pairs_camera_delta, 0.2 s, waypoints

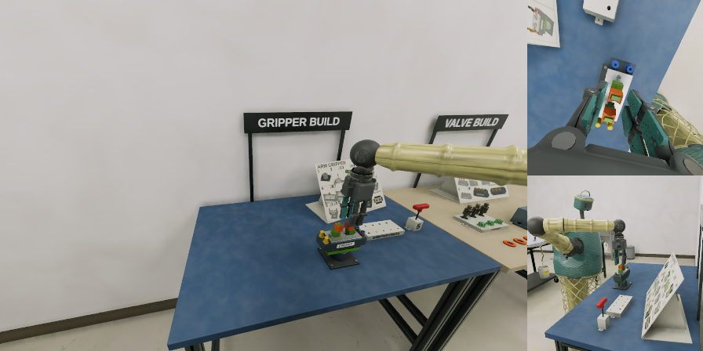R 310 148 623, 0 93 38, 20 37 -91, 35. Base. Camera 560, 0 -92 -39

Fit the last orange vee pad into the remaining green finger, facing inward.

position x=-8 y=-42 z=-20 rotation rx=+0.4 ry=+0.0 rz=+0.1 grip=+40 | base forward=+0 left=+0 turn_left=+0.0
